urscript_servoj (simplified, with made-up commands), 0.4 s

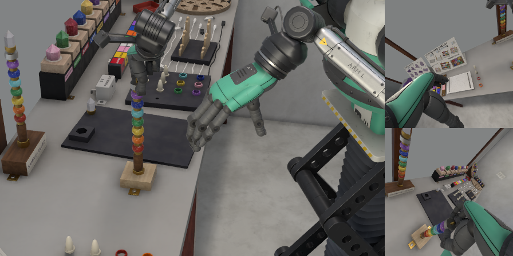R joints 113 16 -114 79 91 -107 145, 523 -126 1056, 1 0 -100, 1 -100 0, 13, tips 17 27 107, 17 65 108, 7 45 62, -10 42 56, -22 41 51. L joints 87 74 -57 127 76 -89 49, 432 250 1174, 0 0 -100, -100 0 0, 96, tips 15 12 123, 21 -106 124, 4 -106 125, -13 -107 122, -28 -104 102. Torso joints 312. Base. Camera 712 1075 1751, -21 -81 -55, -97 23 4
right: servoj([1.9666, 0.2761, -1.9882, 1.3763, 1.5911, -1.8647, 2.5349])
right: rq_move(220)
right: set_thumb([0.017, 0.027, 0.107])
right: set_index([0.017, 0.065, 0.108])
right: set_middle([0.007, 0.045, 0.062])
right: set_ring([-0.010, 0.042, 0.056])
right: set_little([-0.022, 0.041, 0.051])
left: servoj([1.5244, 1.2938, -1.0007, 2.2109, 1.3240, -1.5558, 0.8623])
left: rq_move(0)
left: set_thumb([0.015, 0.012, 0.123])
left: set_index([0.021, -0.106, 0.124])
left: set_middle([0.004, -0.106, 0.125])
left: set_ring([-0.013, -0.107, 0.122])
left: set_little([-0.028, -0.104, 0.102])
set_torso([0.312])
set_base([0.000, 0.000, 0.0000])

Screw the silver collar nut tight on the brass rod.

right: servoj([2.0335, 0.3740, -2.0136, 1.5830, 1.4645, -1.7199, 2.3041])
right: rq_move(208)
right: set_thumb([0.017, 0.023, 0.107])
right: set_index([0.017, 0.068, 0.107])
right: set_ring([-0.010, 0.042, 0.057])
right: set_little([-0.021, 0.041, 0.052])
left: servoj([1.5282, 1.2922, -0.9984, 2.2112, 1.3264, -1.5605, 0.8630])
set_torso([0.310])
set_base([0.000, 0.000, 0.0001])
